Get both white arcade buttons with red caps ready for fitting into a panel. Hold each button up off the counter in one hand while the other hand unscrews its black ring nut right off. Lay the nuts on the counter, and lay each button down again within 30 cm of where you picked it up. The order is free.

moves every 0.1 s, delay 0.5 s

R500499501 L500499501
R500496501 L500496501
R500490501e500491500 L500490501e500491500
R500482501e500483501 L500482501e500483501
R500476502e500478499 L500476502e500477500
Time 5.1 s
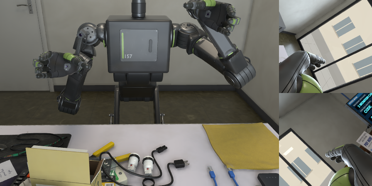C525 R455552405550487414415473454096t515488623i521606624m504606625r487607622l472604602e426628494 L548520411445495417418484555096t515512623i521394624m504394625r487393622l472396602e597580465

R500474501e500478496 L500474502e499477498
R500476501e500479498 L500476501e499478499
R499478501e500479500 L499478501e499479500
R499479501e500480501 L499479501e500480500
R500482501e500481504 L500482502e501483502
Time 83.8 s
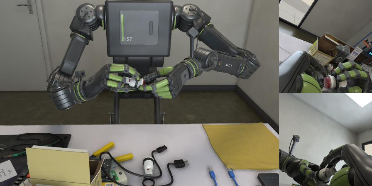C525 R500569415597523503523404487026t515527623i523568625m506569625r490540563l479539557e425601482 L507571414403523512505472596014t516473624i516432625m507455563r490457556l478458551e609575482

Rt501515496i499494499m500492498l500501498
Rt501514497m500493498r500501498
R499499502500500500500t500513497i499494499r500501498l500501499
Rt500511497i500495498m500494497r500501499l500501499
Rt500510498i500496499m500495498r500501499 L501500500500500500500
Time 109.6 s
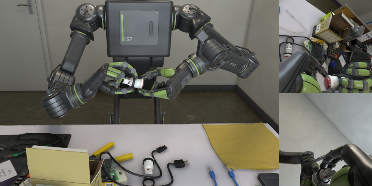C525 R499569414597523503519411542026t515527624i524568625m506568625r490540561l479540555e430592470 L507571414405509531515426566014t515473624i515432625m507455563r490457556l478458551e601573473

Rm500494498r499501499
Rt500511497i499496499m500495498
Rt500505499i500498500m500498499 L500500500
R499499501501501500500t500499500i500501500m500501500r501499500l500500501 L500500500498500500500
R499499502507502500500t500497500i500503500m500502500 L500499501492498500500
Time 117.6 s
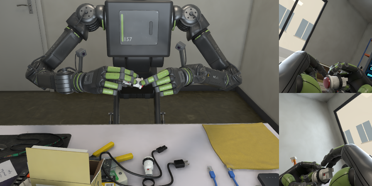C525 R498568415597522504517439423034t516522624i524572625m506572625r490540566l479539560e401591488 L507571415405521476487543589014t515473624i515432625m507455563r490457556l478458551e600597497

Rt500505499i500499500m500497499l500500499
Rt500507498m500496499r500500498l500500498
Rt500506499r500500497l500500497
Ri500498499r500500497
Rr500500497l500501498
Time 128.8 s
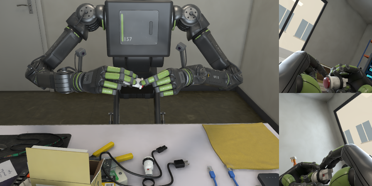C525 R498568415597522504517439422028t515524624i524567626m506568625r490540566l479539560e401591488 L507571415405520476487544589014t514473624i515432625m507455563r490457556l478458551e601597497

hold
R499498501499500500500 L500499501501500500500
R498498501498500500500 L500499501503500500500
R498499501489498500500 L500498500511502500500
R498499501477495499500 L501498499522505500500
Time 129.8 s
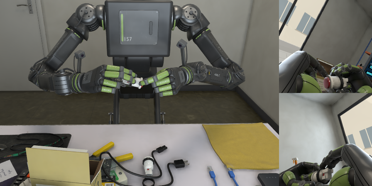C525 R497568415597523503519426435027t515525625i524567626m506567626r490540561l478539556e407596489 L507571415404523484490527596014t515473624i515432625m507455563r490457556l478458551e604591493

R500499502458490499500t501507499 L500500498542510500500
R500499501458490499500i500498499m500497499 L499500498541510500500
R500499501459490499500 L498500499541510501500
R500499501462491500500 L498501500538509501500
R500499501467492500500 L499501500533508500500
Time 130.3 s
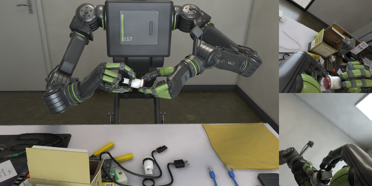C525 R497568415597522503522403508027t515524624i523566625m506567625r490541560l479541555e425597477 L508571414403519518507452588014t514473624i515432625m507455563r490457556l478458551e607573479

R500499502479495500500 L499500501521505500500
R500499502492498500500
hold
Ri500497500m500497499r500500499l500500499 L500499501t504476492i504523492
hold
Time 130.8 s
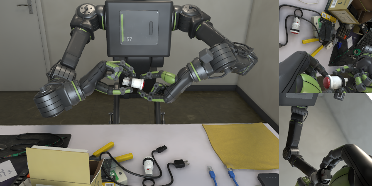C525 R497568414598522503513434574027t515525625i524567625m506567625r490542560l478540554e432584463 L507571414408494540519407531014t514473624i515432625m507455563r490457556l478458551e595568467

Rt499504499
Ri499499500l501500500
R500499501m500498500r500500501l501500501 L500500500
Rt500504499
Rr500500501 L500500501
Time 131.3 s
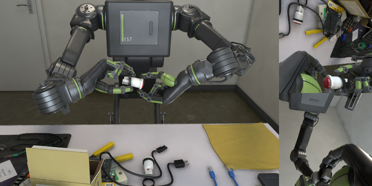C525 R497568414597522503511439579024t516527624i524565625m506566625r490542559l478540553e433582462 L507571414409491541520405525014t515473624i515432625m507455563r490457556l478458551e593567466

hold
hold
Rt500503500m500499500
Rt500501500i500499500m500499500
Rt500498500i500502500m500502500
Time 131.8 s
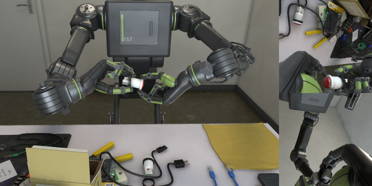C525 R497569414597522503511439579024t515526624i523565625m506565625r490541560l479540554e433582462 L507571413409491541520405525014t515473624i515432625m507455563r490457556l478458551e593567466

Rt500497500i500505500m500504500
Rt500493500i500509500m500509500r500500501l500500501
Rt500491500i500509500m500509500r500499503l500499502
Rt500494500r500498503l500499504
Rt500499500r500499503l501499503
Rr500500502
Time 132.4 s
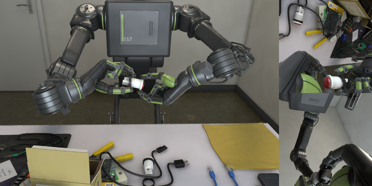C525 R497569414597522503511439579027t515524625i523566625m506566625r490542560l479540554e433582462 L507571414409491541520405525014t515473624i515432625m507455563r490457556l478458551e593567466

Rr500500502l500500501
Rr500500502l500500501
hold
hold
hold
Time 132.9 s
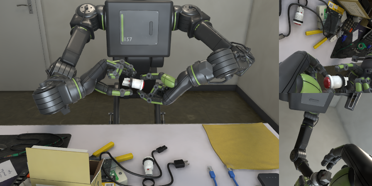C525 R497568414597522503511439579044t515517625i523576625m506576626r490540565l479539559e433582462 L507571413409491541520405525014t515473624i515432625m507455563r490457556l478458551e593567466

hold
R499499501
hold
R499498501
R499498501
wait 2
R499499501t500505500i500496500m500496500
R499499500t500506500i500495500m500495500
Rt500506500i500495500m500495500
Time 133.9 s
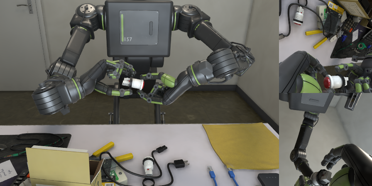C525 R496568414597522503511439579044t515517625i523576625m506576626r490540566l479539559e433582462 L507571413409491541520405525014t515473624i515432625m507455563r490457556l478458551e593567466

Rt500505500i500495500m500494500
R500499501t500505500i500495500m500495500
Rt500506500i500495500m500494500
Rt500502500i500499500m500499500
Rt500507498i500498499m500497498r500500499
Rt500511497i500496499m500496498r500500497l501500498
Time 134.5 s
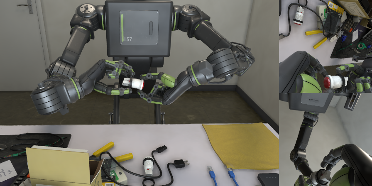C525 R496568414597522503511439579032t515523625i523571625m506571626r490540566l479539559e433582461 L507571413409491541520405525014t515473624i515432625m507455563r490457556l478458551e593567466

Rm500495498
R499499501t501512497i499494499m500494498r500500497l501500497 Lt504478493i503522492
R493497501t501517495i499491498m500491497r500500497 Lt504479494i503521493
R486495501t502519494i499490497m500490496r500500497l501500497 Lt503480494i503519494
R482495501m500489496r500500497e496497499 Lt501481494
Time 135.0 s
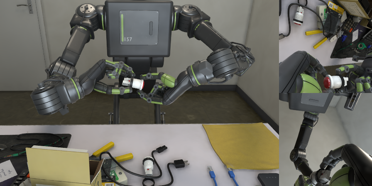C525 R496568414597522503511439579027t515525625i524568625m506568626r490540565l479539559e433582461 L507571413409491541520405525014t515473624i515432625m507455563r490457556l478458551e593567466

R482497501500501501500i498490497r500501497l500500498e495499500 L500499501t501482495i502518495
R489502502504505504500t501519495l500501498 L504502502498498498500i502517495
R497507505508509508500 L508505503496495495500t501482495
R504512508511514512500m500490497r500501498l500501499 L513509504492491491500t501481495
R508517510514518515500 L518513504489488488500
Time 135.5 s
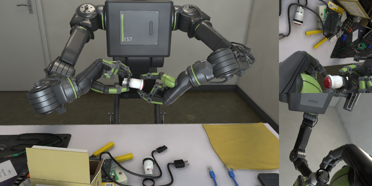C525 R492567413597522503511439579025t515526624i524567625m506567625r490540561l479539555e431581462 L507571414409491541520405525015t517473624i516432625m507455563r490457556l478458551e593567466

R509520511515521516500 L523517505486485484500
R510522510516522516500r499501499l500501499 L527521506484482481500
R510522509517522517500 L528523506483480481500
R510522509517522517500 L527523506482480481500
R511523509517522517500 L526524506482480480500t500482495
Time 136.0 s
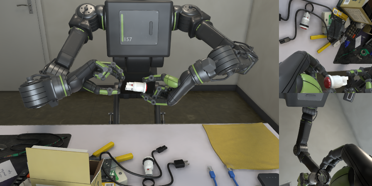C525 R489572415593537491533433566025t515526624i524567625m507567625r490541557l479540552e421589471 L511575414405504531507406534015t517474624i515432625m507455563r490457556l478458551e602567471

R511523508517522517500e482491506 L526524506483480480500
R511522507516522517500e489489498 L526524505482480480500
R512522508516522517500e496490493 L525525505482480480500
R512522508517522517500t502520495r500501499e506494488 L525525505482480480500
R511522507517522517500e519502486 L524525504482480480500e485536505
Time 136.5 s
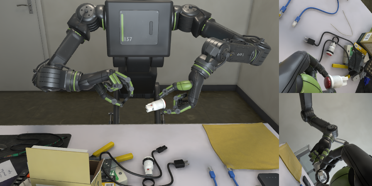C525 R494586419567570474574437522025t515526624i524567625m507567625r490542556l478541551e406591483 L526589415410542491460427555015t517473625i515432625m507455563r490457556l478458551e617563484

R510520504514520516500e543527494 L520522504484482483500e481544509
R509518503512518514500e569547508 L517520504487484486500e480542512
R507519505512516512500e576545515 L515519503489486488500e481536513
R505521505512515512500e565529514 L512521502491489490500e483530514
R504524504509511509500e544517513 L507522501494493493500e486525514
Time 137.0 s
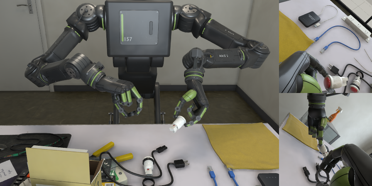C525 R499600423530594481589466471025t516526625i524567625m507567626r490542556l478541551e407588479 L542604417442560445419469550015t516473625i515432625m507455563r490457556l478458551e615574489

R502528503504505505500e519511514 L503522501e489520514
R499528502 L500519501e492515513
R499522501 L499513501e494511510
R499513500 L499508501e496507506
R499506501 Le498503503
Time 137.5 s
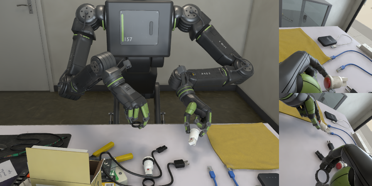C525 R502612426503600498580497440025t516526625i524567625m507567625r490543556l478541551e439607486 L551616417472556422405498532015t516473625i515432625m507455563r490457556l478458551e606592496

hold
hold
hold
Lt500490498i501509498
R500501501 Lt500499500i500501500
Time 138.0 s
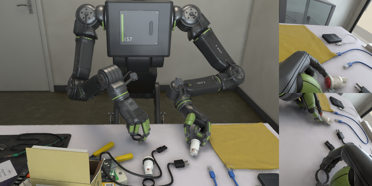C525 R502623426500600500579500438025t516526625i524567625m507567625r490543556l478541551e439610490 L552624417475556421405500531015t516473625i515432625m507455563r490457556l478458551e604597501

R500503500 Lt500502500i500498500
R500504501 Lt500503500i500496500
R499499501 Lt500509500i500492500m500501502r500501502l500501502
Lm500501506r500502503l500502504
Lt500505499i500497500r500503504l501502507
Lm500500506r500501506l501501507
R500499501 Lm500500506
